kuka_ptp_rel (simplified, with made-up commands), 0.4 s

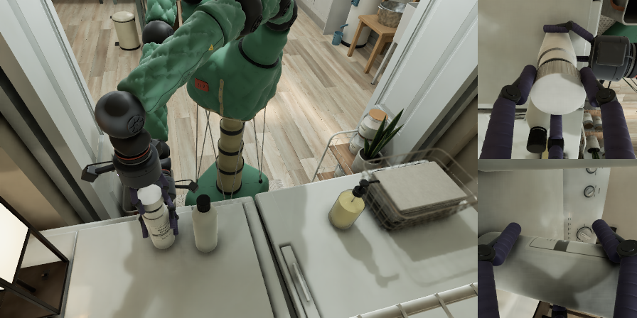R joints -16 76 46 22 136 30 -108, 732 247 81, 67 69 -27, -19 51 84, 85. L joints 2 60 10 37 -21 73 167, 727 224 219, 0 0 -100, -30 -95 0, 56. Torso joints 439. Camera 930 556 754, -59 -31 -75, -53 85 6

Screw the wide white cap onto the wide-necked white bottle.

R: PTP_REL {A1 0.00, A2 -0.04, A3 0.05, A4 0.00, A5 0.03, A6 0.01, A7 -0.03}
R: GRIP(75.5)
L: PTP_REL {A1 0.27, A2 0.46, A3 0.46, A4 0.05, A5 -0.13, A6 -1.01, A7 0.12}
L: GRIP(46.0)
